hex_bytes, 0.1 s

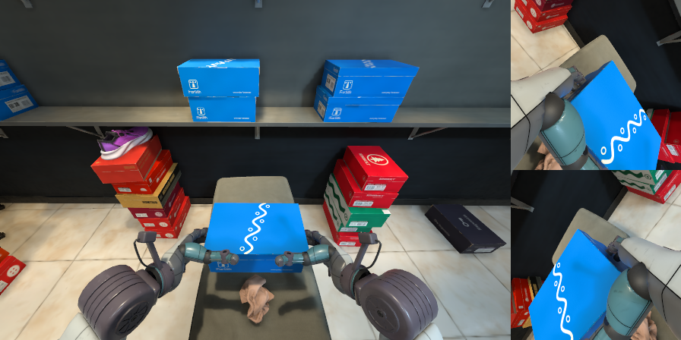R 86 477 277, -89 29 34, 45 58 68, 119, tips 21 -44 130, 30 159 131, 6 160 131. L -80 474 280, 89 30 35, 46 -56 -69, 119, tips 21 44 130, 30 -159 131, 6 -161 131. Base. Head 0 38. Camera 1106, 0 62 79, 100 0 0

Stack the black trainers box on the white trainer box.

8008008008008008000008008008008008008008008008008008008008008008000008008008007FE7F07F980080080081087F7FE800800
